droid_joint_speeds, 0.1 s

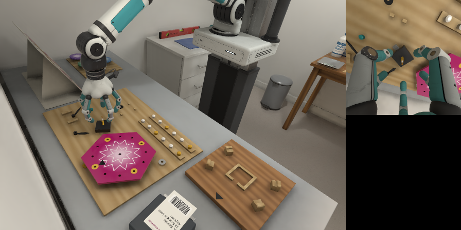R joints -1 60 67 0 54 -58, 735 7 892, 0 0 -100, 52 85 0, 84, tips 0 -50 147, 47 -16 147, 30 40 147, -29 41 147, -47 -16 147. Torso joints 742. Base. Camera 975 635 1378, -56 -57 -60, -75 65 8

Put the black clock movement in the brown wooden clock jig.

[0.00, 0.23, -0.08, 0.00, -0.15, 0.00, 0.47, 0.000, 0.000, 0.000, 0.000, 0.000, 0.000, 0.000, 0.000, 0.000, 0.000, 0.000, 0.000, 0.000, 0.000, 0.000, 0.000, 0.000, 0.000, 0.00]
